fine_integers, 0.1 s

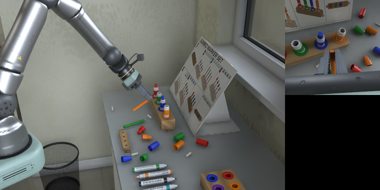R 593 -97 116, 38 -56 -74, -69 -70 18, 10. Base. Camera -209 -1051 763, 56 69 -46, 77 -64 -2
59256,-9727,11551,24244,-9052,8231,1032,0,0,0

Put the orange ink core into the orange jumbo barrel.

60141,-12237,15005,21592,-9251,10919,32,-11,11,-1
